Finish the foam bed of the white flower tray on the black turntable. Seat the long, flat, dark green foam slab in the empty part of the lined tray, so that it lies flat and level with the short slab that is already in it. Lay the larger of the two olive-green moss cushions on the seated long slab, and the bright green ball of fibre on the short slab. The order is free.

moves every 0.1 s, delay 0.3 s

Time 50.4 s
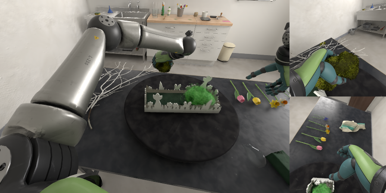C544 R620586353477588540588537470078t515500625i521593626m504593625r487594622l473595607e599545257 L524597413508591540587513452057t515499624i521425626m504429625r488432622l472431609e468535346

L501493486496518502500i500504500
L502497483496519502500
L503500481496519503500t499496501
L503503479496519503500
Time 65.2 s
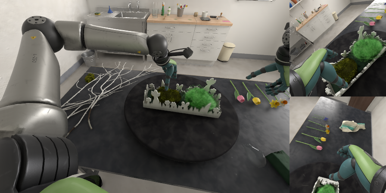C544 R620586353477588540588537470078t515500625i521593626m504593625r487594622l473595607e599545257 L529598370511599487454493412096t515512623i521396625m504393626r488393622l472395602e428537343

hold
hold
hold
hold
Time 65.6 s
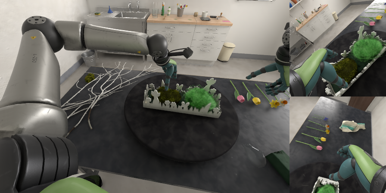C544 R620586353477588540588537470078t515500625i521593626m504593625r487594622l473595607e599545257 L529598370511599487454493412096t515512623i521396625m504393626r488393622l472395602e428537343

hold
hold
hold
hold
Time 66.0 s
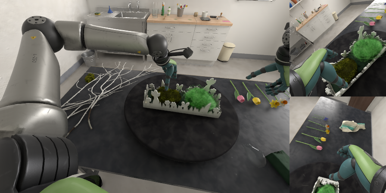C544 R620586353477588540588537470078t515500625i521593626m504593625r487594622l473595607e599545257 L529598370511599487454493412096t515512623i521396625m504393626r488393622l472395602e428537343

hold
hold
hold
hold
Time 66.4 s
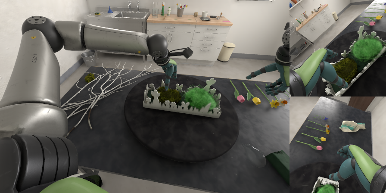C544 R620586353477588540588537470078t515500625i521593626m504593625r487594622l473595607e599545257 L529598370511599487454493412096t515512623i521396625m504393626r488393622l472395602e428537343

hold
hold
hold
hold
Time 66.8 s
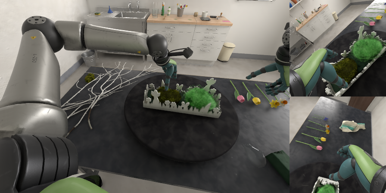C544 R620586353477588540588537470078t515500625i521593626m504593625r487594622l473595607e599545257 L529598370511599487454493412096t515512623i521396625m504393626r488393622l472395602e428537343

hold
hold
hold
hold
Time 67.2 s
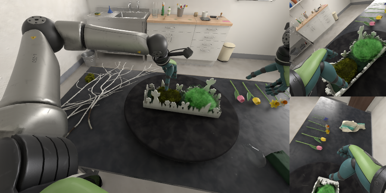C544 R620586353477588540588537470078t515500625i521593626m504593625r487594622l473595607e599545257 L529598370511599487454493412096t515512623i521396625m504393626r488393622l472395602e428537343

hold
hold
hold
hold
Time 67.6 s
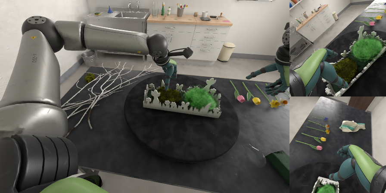C544 R620586353477588540588537470078t515500625i521593626m504593625r487594622l473595607e599545257 L529598370511599487454493412096t515512623i521396625m504393626r488393622l472395602e428537343

L490498504501498500500
L478496509501495500500
L465494514501492499500
L456492517502490499500
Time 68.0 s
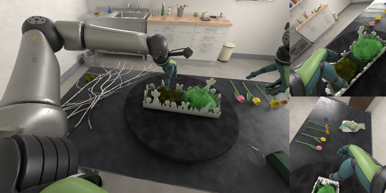C544 R620586353477588540588537470078t515500625i521593626m504593625r487594622l473595607e599545257 L529598370511599487454493412096t515512623i521396625m504393626r488393622l472395602e428537343

L451491519502489500500
L451491520502488500500e466513483
L450491521502488500500e467514482
L451491520502488499500
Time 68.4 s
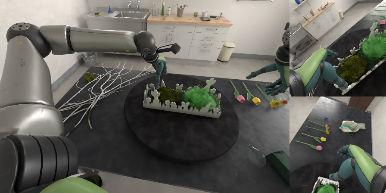C544 R620586353477588540588537470078t515500625i521593626m504593625r487594622l473595607e599545257 L516595375513599491464496407096t515512623i521396625m504393626r488393622l472395602e415541339

L450491520502488499500
L451491520502488500500
L451490520502489500500
L454492518501489500500
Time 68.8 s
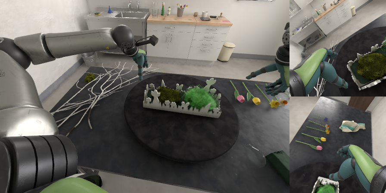C544 R620586353477588540588537470078t515500625i521593626m504593625r487594622l473595607e599545257 L494591384515599496481499402096t515512623i521396625m504393626r488393622l472395602e401548331

L463493515501491500500
L475495511501494500500
L487497505501497500500
hold
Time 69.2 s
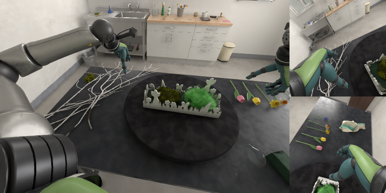C544 R620586353477588540588537470078t515500625i521593626m504593625r487594622l473595607e599545257 L473587393516599501498501400096t515512623i521396625m504393626r488393622l472395602e392556324

hold
hold
hold
hold
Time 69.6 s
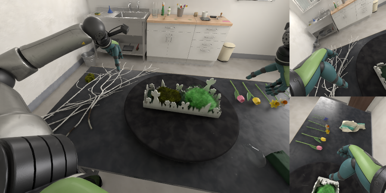C544 R620586353477588540588537470078t515500625i521593626m504593625r487594622l473595607e600545257 L466586396517599503503502400096t515512623i521396625m504393626r488393622l472395602e389559322

hold
hold
hold
L500500501
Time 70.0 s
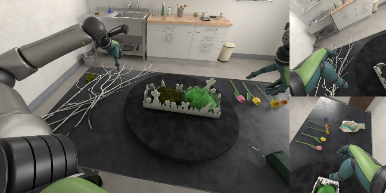C544 R620586353477588540588537470078t515500625i521593626m504593625r487594622l473595607e599545257 L466586396517599503503503400096t515512623i521396625m504393626r488393622l472395602e390559322

hold
L500500500
hold
hold
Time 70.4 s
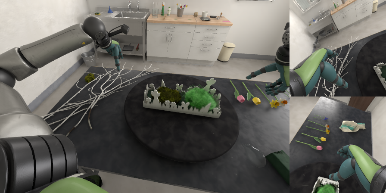C544 R620586353477588540588537470078t515500625i521593626m504593625r487594622l473595607e599545257 L466586396516599503503503400096t515512623i521396625m504393626r488393622l472395602e390559322

hold
hold
hold
hold
